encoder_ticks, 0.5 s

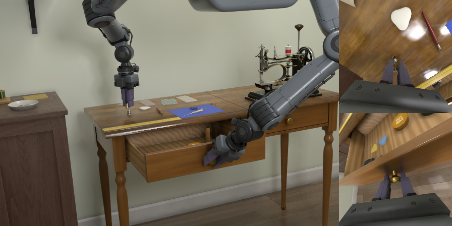R joints -38 2 -52 77 33 5 -151, 105 66 34, 67 32 -67, 1 -90 -43, 29. L joints 64 25 -86 55 -70 -15 -118, 559 224 166, 0 0 -100, -82 -57 0, 16. Torso joints 553. Base. Camera -1136 664 572, 91 -33 -25, -36 -93 -5
1619,2072,1451,2926,2428,2100,328,29,2773,2328,1071,2678,1248,1874,706,16,553,0,0,2048

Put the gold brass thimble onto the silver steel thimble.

1616,2074,1451,2927,2429,2098,328,19,2767,2298,1063,2631,1271,1882,687,12,553,0,0,2048
